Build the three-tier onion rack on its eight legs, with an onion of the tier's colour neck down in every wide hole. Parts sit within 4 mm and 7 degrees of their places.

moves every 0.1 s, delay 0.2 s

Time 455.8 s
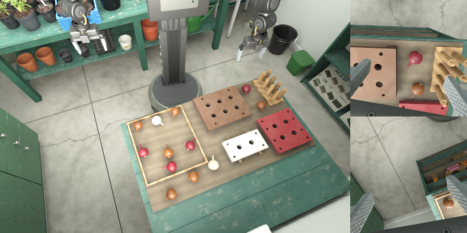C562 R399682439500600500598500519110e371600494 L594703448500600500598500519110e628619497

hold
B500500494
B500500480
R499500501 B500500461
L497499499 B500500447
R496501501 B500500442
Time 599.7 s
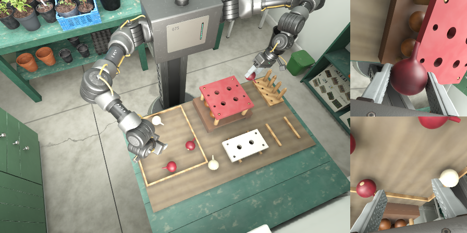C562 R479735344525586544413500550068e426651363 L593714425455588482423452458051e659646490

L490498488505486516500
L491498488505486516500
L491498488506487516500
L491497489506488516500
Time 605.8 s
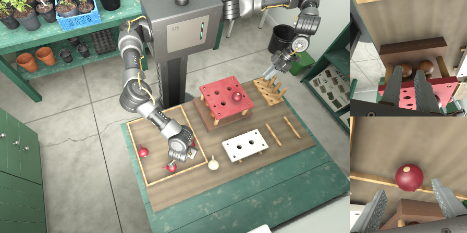C562 R515747342525587543413500549068e460663361 L617717428459590483504484401020e661652501

L525506518506507481500e495482490
R500500500 L524509517506507481500e495483489
L521515515505506483500e497490490
L518520513505505486500e499498489
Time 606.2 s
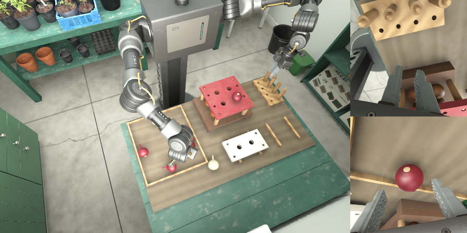C562 R515747342525587543413500549068e460663361 L627719435482598493492492401020e659646498

L513519510504503491500e500501492
L508513506503502494500
L504506502
L501502501
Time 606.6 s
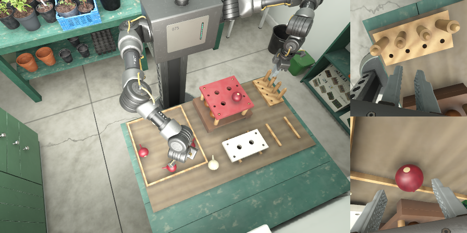C562 R515747342525587543413500549068e460663361 L633725440498600500485499401020e659644494

hold
hold
hold
R501507503
R502514506
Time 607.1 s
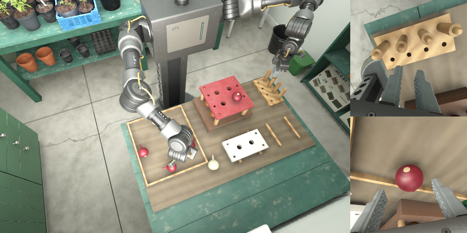C562 R515747342525587543413500549068e460663361 L634726441500600501484501401020e659644493

R503519508
R504520509
R504518508
R503514507
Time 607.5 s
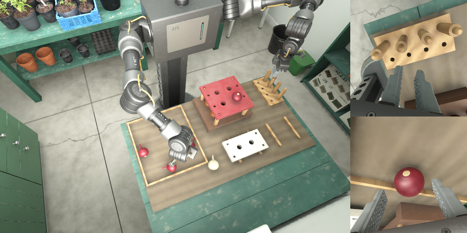C562 R516752344525587543413500549068e460666361 L634726440500600501485501401020e659644493

R502509504
R501506503
hold
hold
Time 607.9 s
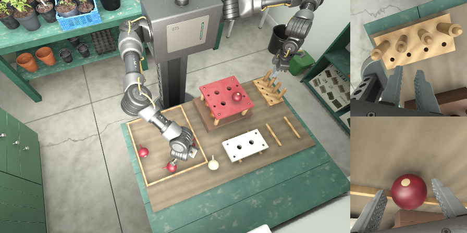C562 R517758347525587543413500549068e460670360 L634726440500600501485501401020e659644493

hold
R500499500500500500477
hold
R500500500
hold
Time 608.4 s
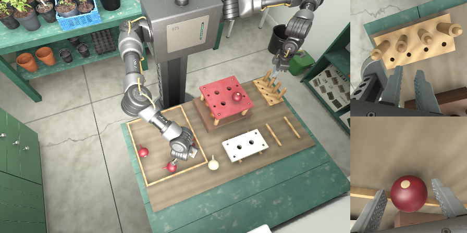C562 R518758347525587543413500549068e460671360 L634726440500600501485501401020e659644493

hold
hold
R500498500
R500494501500500500493
R501485502500500499504
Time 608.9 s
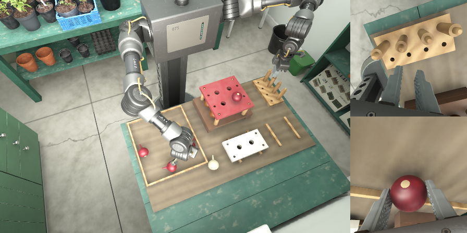C562 R518758347525587543413500549051e460670360 L634726440500600501485501401020e659644493

R502475504499499498500
R505464507497496496500
R509456511494494493500
R512452515492491491500e476469501
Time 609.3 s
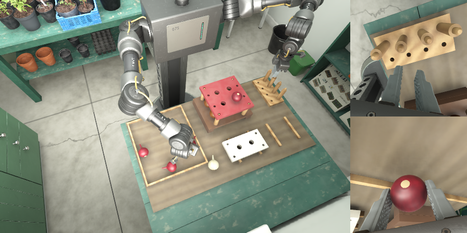C562 R518751348526587543413502549050e457667360 L634726440500600501485501401020e659644493

R515450519490490489500e476469503
R517449521489489488500
R517449522488488488500
R517453522488488488500
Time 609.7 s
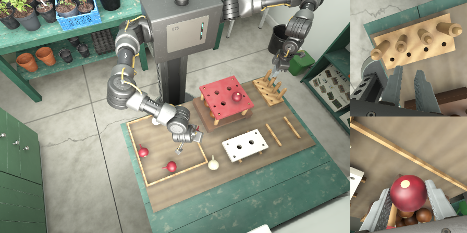C562 R523735353531588537409516538050e448656360 L634726440500600501485501401020e659644493

R517459522487488489500
R517468521487488489500
R517478521487488490500
R518487521487488490500
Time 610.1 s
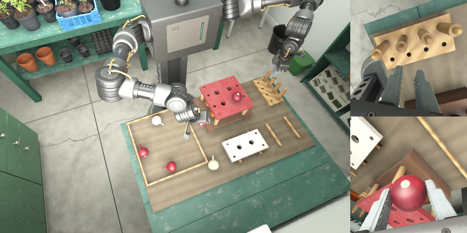C562 R530715363541588526409538516050e442646362 L634726440500600501485501401020e659644493

R518494522486488490500
R517498521485489490500e502497501
R517499522485489491500
R517499522485489491500
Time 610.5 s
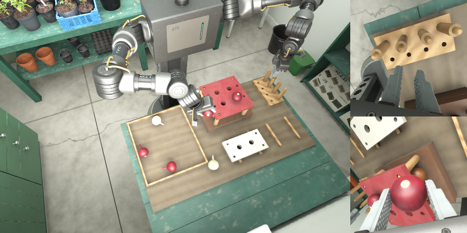C562 R537710372549585517414551493050e441643363 L634726440500600501485501401020e659644493

R517499522485489492500
R517499522484489492500
R517499521484489492500
R517499521484489493500
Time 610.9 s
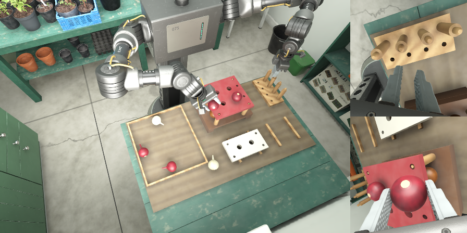C562 R544710380557582507423556469050e444643363 L634726440500600501485501401020e659644493

R516499521484490493500
R516499522483490493500
R516499522483491494500e526493504
R517498522482491495500
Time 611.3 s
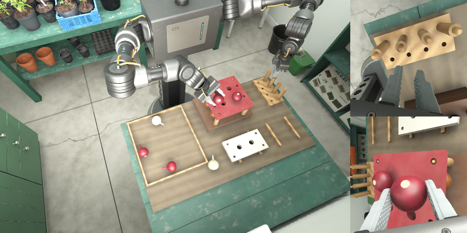C562 R551710389565576498435554446050e450642364 L634726440500600501485501401020e659644493

R517498522482491495500
R517498522482491495500
R517498522482491495500
R516498522481492495500
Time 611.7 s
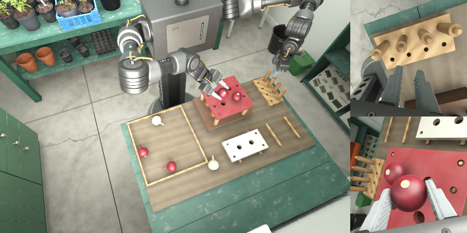C562 R557709397571569489447543427050e462639366 L634726440500600501485501401020e659644493

R516498522481492496500
R516499522481492496500
R517500522481493496500
R516503521482494497500
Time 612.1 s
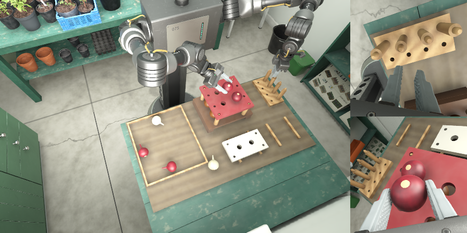C562 R563709405576562482457527414050e478637371 L634726440500600501485501401020e659644493

R513506518485495498500e546489534
R510507514488496498500e537493529
R506506508492497499500
R503504504495499499500
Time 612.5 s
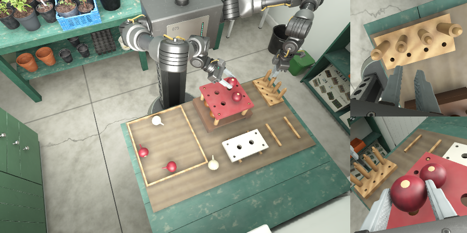C562 R570710414581553474467505406050e496633383 L634726441500600501485501401020e659644493

hold
hold
hold
R498506500500500501500
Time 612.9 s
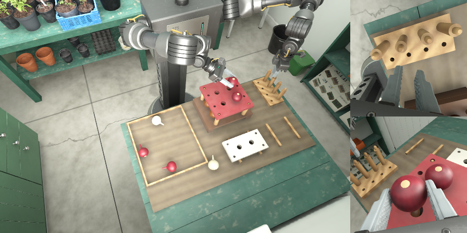C562 R571712415582550472468500405050e504632389 L634726440500600501485501401020e659644493

R496514500
R496518500
R497518500
R499514500
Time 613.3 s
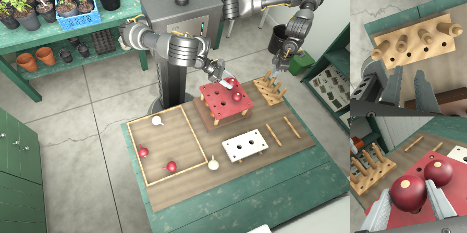C562 R570715415582550472468499405050e505634389 L634726440500600501485501401020e659644493

R499510501
R499505500
R499503500500500500510
R500501500500500500507
